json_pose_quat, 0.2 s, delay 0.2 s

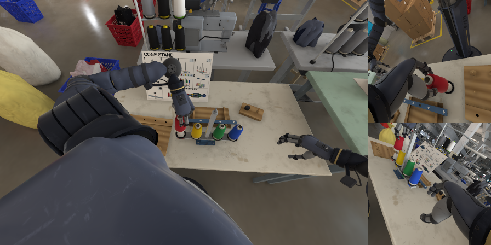R 549 -147 159, -9 35 -93, 20 93 32, 60, tips 15 9 125, 24 84 125, 7 84 125, -10 40 66, -21 39 59. L 311 277 209, -1 2 -100, 35 94 2, 37, tips 15 -19 124, 24 -71 125, 6 -71 125, -10 -43 56, -22 -42 51. Base. Head 44 60. Camera 98 46 725, 36 35 -87, 70 -72 0
{"right": {"position": [0.549, -0.147, 0.159], "rotation": [0.061, -0.090, -0.979, -0.171], "gripper": 0.060, "thumb": [0.015, 0.009, 0.125], "index": [0.024, 0.084, 0.125], "middle": [0.007, 0.084, 0.125], "ring": [-0.010, 0.040, 0.066], "little": [-0.021, 0.039, 0.059]}, "left": {"position": [0.311, 0.277, 0.209], "rotation": [0.006, -0.178, -0.984, -0.009], "gripper": 0.037, "thumb": [0.015, -0.019, 0.124], "index": [0.024, -0.071, 0.125], "middle": [0.006, -0.071, 0.125], "ring": [-0.010, -0.043, 0.056], "little": [-0.022, -0.042, 0.051]}, "base": [0.000, 0.000, 0.000], "head": [0.769, 1.048]}

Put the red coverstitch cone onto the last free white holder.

{"right": {"position": [0.549, -0.148, 0.159], "thumb": [0.015, 0.010, 0.125], "middle": [0.007, 0.085, 0.125]}, "left": {"position": [0.310, 0.276, 0.168], "gripper": 0.023, "thumb": [0.016, -0.033, 0.122], "index": [0.023, -0.063, 0.124], "middle": [0.006, -0.064, 0.123]}, "head": [0.767, 1.047]}
